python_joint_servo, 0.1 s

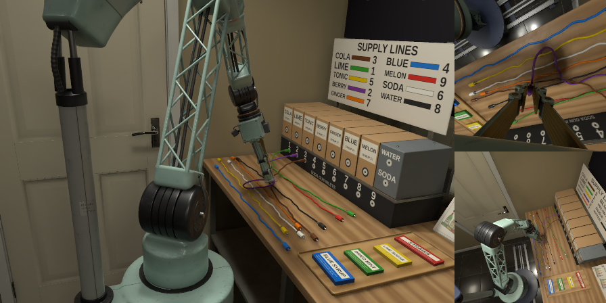R joints 38 20 128 -36 36 114, 396 -441 102, -20 -29 -94, 85 -53 -2, 14. Torso joints 24. Base. Camera -791 156 638, 89 -32 -32, -33 -94 2
arm.servo_j([0.671, 0.355, 2.233, -0.636, 0.629, 1.990])
arm.gripper.move(0.014)
torso.move(0.024)
base.move(0.000, 0.000, 0.000)

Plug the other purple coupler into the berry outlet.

arm.servo_j([0.678, 0.368, 2.170, -0.627, 0.601, 1.817])
arm.gripper.move(0.000)
